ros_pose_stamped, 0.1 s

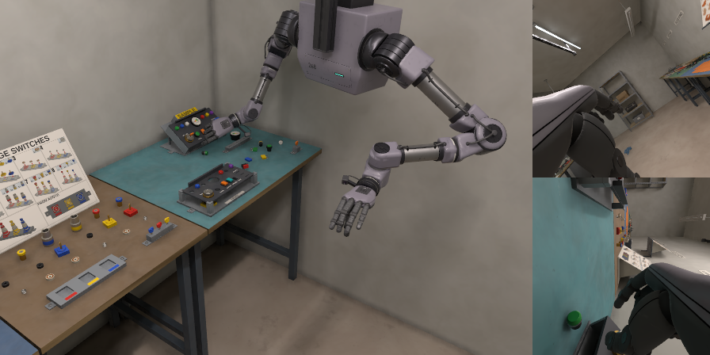R 181 -600 76, 48 -66 -57, 87 46 19, 19, tips 15 23 124, 23 71 126, 5 43 74, -11 40 66, -27 38 59. L 378 373 227, 60 22 -77, -72 -26 -64, 96, tips 15 12 123, 26 -105 124, 5 -106 125, -16 -106 122, -40 -102 103. Base. Camera 1211 1053 981, -56 -67 -49, -77 64 1
right_pose: {position: {x: 0.1814, y: -0.6000, z: 0.0758}, orientation: {x: 0.493, y: 0.737, z: -0.160, w: 0.433}}
right_gripper: {position: 0.0193}
right_thumb: {thumb_x: 0.0150, thumb_y: 0.0226, thumb_z: 0.1241}
right_index: {index_x: 0.0226, index_y: 0.0706, index_z: 0.1256}
right_middle: {middle_x: 0.0050, middle_y: 0.0432, middle_z: 0.0739}
right_ring: {ring_x: -0.0113, ring_y: 0.0398, ring_z: 0.0657}
right_little: {little_x: -0.0271, little_y: 0.0379, little_z: 0.0593}
left_pose: {position: {x: 0.3782, y: 0.3732, z: 0.2274}, orientation: {x: -0.769, y: 0.541, z: -0.197, w: 0.279}}
left_gripper: {position: 0.0960}
left_thumb: {thumb_x: 0.0150, thumb_y: 0.0120, thumb_z: 0.1231}
left_index: {index_x: 0.0259, index_y: -0.1055, index_z: 0.1244}
left_middle: {middle_x: 0.0050, middle_y: -0.1062, middle_z: 0.1253}
left_ring: {ring_x: -0.0161, ring_y: -0.1063, ring_z: 0.1217}
left_little: {little_x: -0.0397, little_y: -0.1020, little_z: 0.1032}
base: {forward: 0.0000, left: 0.0000, turn_left: 0.000}

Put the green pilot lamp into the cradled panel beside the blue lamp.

right_pose: {position: {x: 0.1788, y: -0.6024, z: 0.0665}, orientation: {x: 0.494, y: 0.736, z: -0.161, w: 0.433}}
right_gripper: {position: 0.0190}
right_thumb: {thumb_x: 0.0151, thumb_y: 0.0225, thumb_z: 0.1241}
right_index: {index_x: 0.0224, index_y: 0.0703, index_z: 0.1255}
right_middle: {middle_x: 0.0050, middle_y: 0.0432, middle_z: 0.0740}
right_ring: {ring_x: -0.0114, ring_y: 0.0397, ring_z: 0.0657}
right_little: {little_x: -0.0273, little_y: 0.0378, little_z: 0.0587}
left_pose: {position: {x: 0.3784, y: 0.3734, z: 0.2274}, orientation: {x: -0.769, y: 0.541, z: -0.197, w: 0.279}}
base: {forward: 0.0001, left: -0.0001, turn_left: 0.000}
